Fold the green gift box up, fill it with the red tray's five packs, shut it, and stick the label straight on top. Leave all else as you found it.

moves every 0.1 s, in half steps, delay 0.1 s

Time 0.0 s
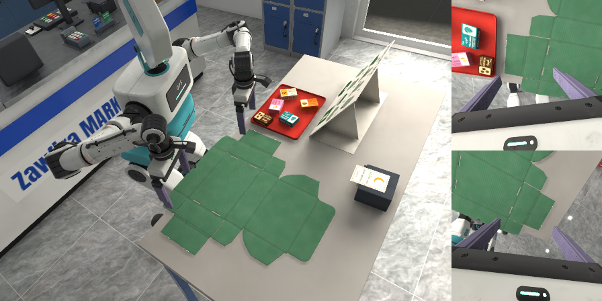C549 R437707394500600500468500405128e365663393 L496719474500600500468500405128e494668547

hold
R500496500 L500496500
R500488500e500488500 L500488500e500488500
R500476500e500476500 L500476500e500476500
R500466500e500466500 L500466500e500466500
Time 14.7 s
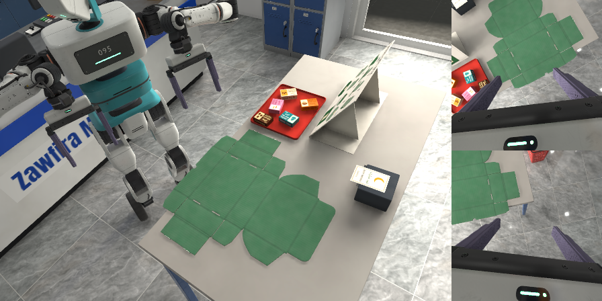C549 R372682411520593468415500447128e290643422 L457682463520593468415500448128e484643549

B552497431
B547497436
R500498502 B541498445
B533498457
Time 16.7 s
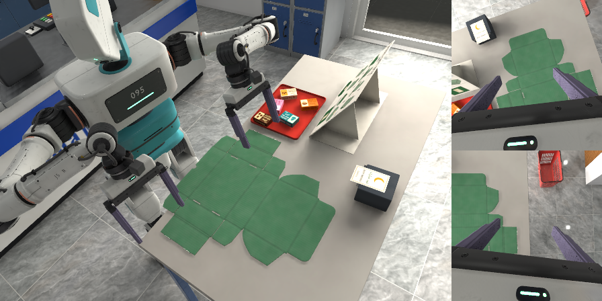C549 R442682350527593475431500427128e358643339 L511682423527593474431500427128e518643507

B520501531
R496500500 L498498500500500500500 B511500518
L498498500
R494498500 L496498498
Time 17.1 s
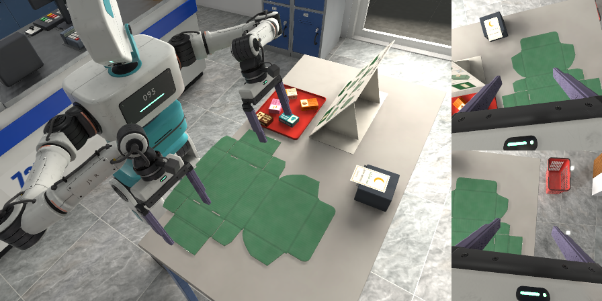C549 R454682349528593476436500423128e371643333 L518682426529593476436500423128e520643510

hold
hold
hold
hold
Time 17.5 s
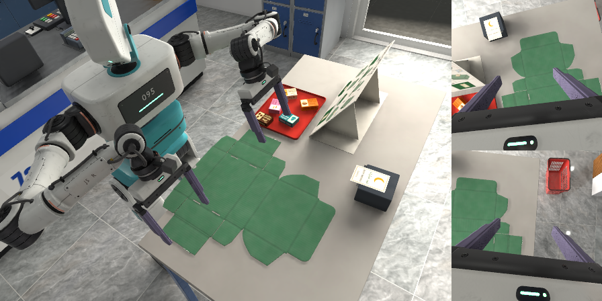C549 R453682349529593476436500423128e370643333 L517682426529593476436500423128e520643510

hold
L484546508504498506462
L468592513508498512500
L462610515510498512500
L460608517512498512500
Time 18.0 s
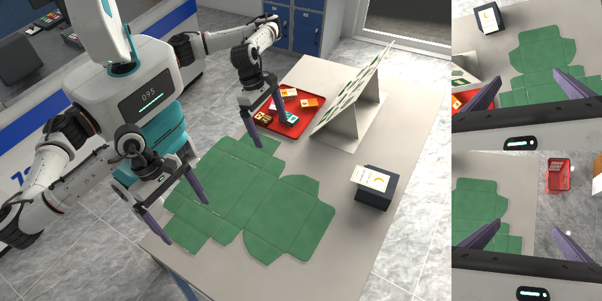C549 R453682349529593476436500423128e370643333 L513695428524595480437500423128e520650510

L458608517512498514500
L460608515510498514500e498542496
L461608517510498514500e496540494
L461608517510496514500e496542494
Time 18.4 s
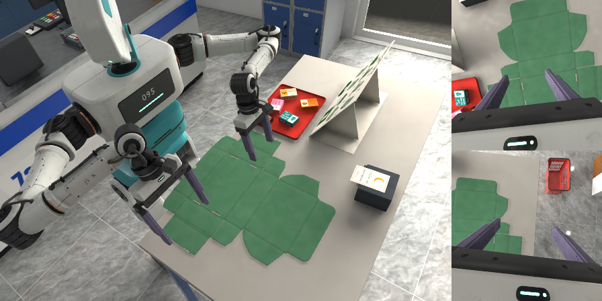C549 R453682349529593476436500423128e370643333 L505716431516598487438500422090e520657509

L460608515510496512500
L460606515510498512500
L461606517510498514500
L464602515510498512500
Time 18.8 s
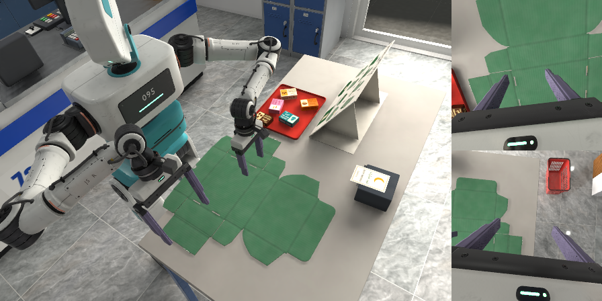C549 R453682349529593476436500423128e370643333 L495743434505600496440500420090e519670507

L478576509506498506500
L492548504502500502500
L500530500
L500524500
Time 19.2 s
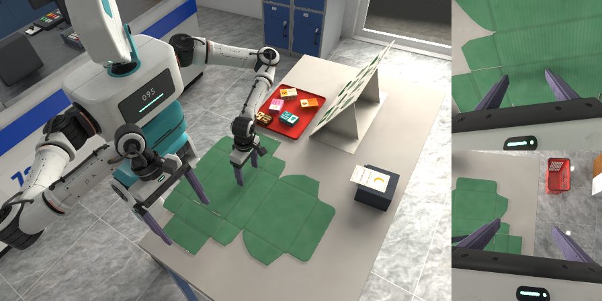C549 R453682349529593476436500423128e370643333 L491758436500600501441501419090e517676505

L500516498e500500498
L502518500
hold
hold
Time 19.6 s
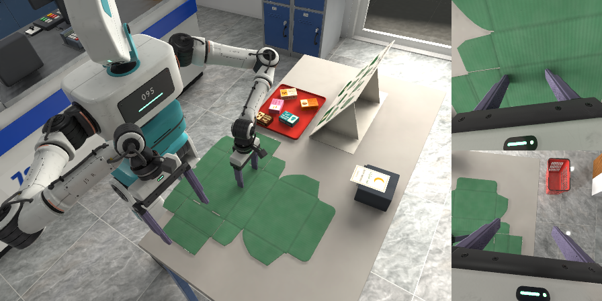C549 R452682350529593476436500423128e370643333 L491759436500600500441500420090e517676505

hold
L507518464500502500500
L514518428
L517518412500504500500
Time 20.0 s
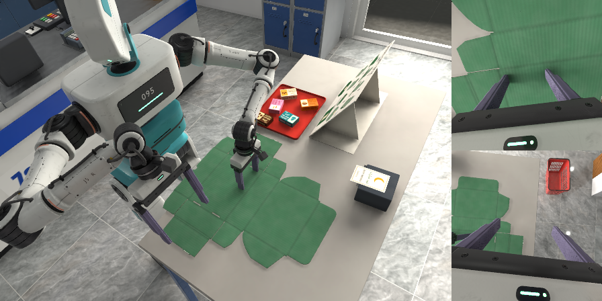C549 R452682350529593476436500423128e370643333 L492759429500600500440500420089e517677498

L519518412500504500500
L519518410500504500500
L517518410
L517518412500504498500
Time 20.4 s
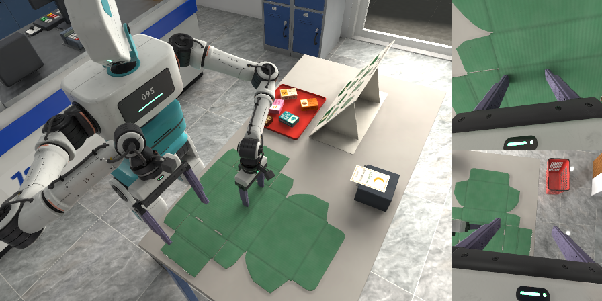C549 R452682350529593476436500423128e370643333 L496759410499600501437500422089e513678481

L516518418e472500429
L511518450
L505518482
hold
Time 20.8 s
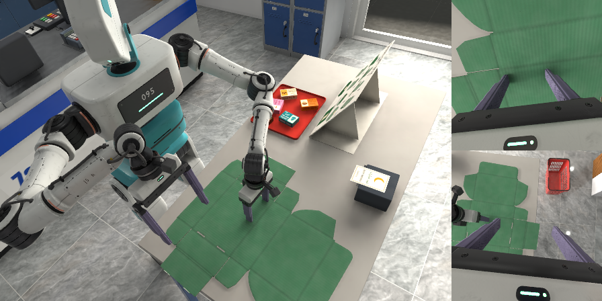C549 R452682350529593476436500423128e370643333 L498759399500600500436500423089e510677471

L502518500500500500500
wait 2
R514546494506500504462 L502488500
R524592489512500510500 L508464502
R526612487512500512500 L538464511498500500500
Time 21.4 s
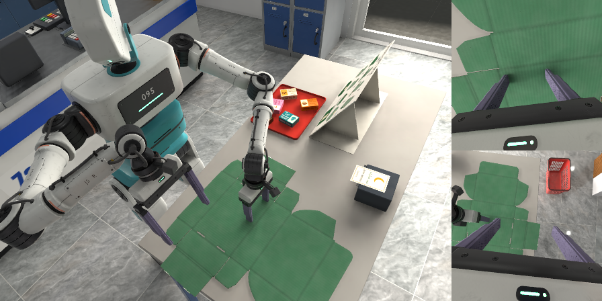C549 R454689349526594479436501423128e371647333 L498757399500600501436500423090e511676472

R526606491512498510500 L569482528496500502500
R528606493512498510500 L585494534496500504500
R526608489512500510500e528536505 L589498535
R526608489512500510500 L587498533498500502500e515486536
